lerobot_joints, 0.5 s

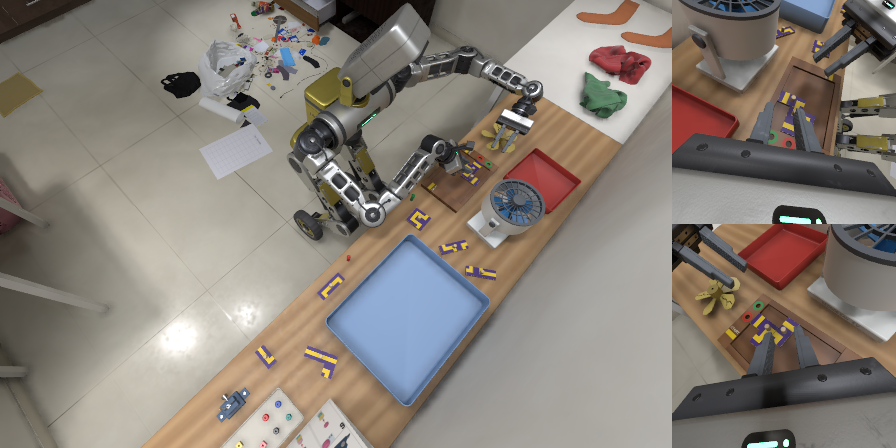R joints 68 2 -65 103 -141 77 39, 447 167 116, 51 58 -63, 75 -66 0, 28. L joints 74 70 -64 80 -46 80 -71, 485 311 127, 17 -80 -58, -98 -20 -1, 28. Torso joints 244. Base. Camera 567 -647 1090, -28 30 -91, 72 69 1
{"right_j1.pos": 68.2, "right_j2.pos": 2.0, "right_j3.pos": -65.3, "right_j4.pos": 102.9, "right_j5.pos": -140.8, "right_j6.pos": 77.2, "right_j7.pos": 38.6, "right_grip.pos": 26, "left_j1.pos": 73.7, "left_j2.pos": 70.0, "left_j3.pos": -63.8, "left_j4.pos": 79.6, "left_j5.pos": -46.2, "left_j6.pos": 80.2, "left_j7.pos": -71.0, "left_grip.pos": 26, "t1.pos": 243.8, "forward.pos": 0.0, "left.pos": 0.0, "turn_left.pos": 0.0}

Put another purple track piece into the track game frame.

{"right_j1.pos": 73.2, "right_j2.pos": 11.6, "right_j3.pos": -54.4, "right_j4.pos": 117.8, "right_j5.pos": -134.6, "right_j6.pos": 94.3, "right_j7.pos": 46.3, "right_grip.pos": 26, "left_j1.pos": 72.5, "left_j2.pos": 69.7, "left_j3.pos": -64.4, "left_j4.pos": 98.2, "left_j5.pos": -51.5, "left_j6.pos": 65.2, "left_j7.pos": -56.4, "left_grip.pos": 26, "t1.pos": 243.3, "forward.pos": -0.1, "left.pos": 0.0, "turn_left.pos": 0.0}
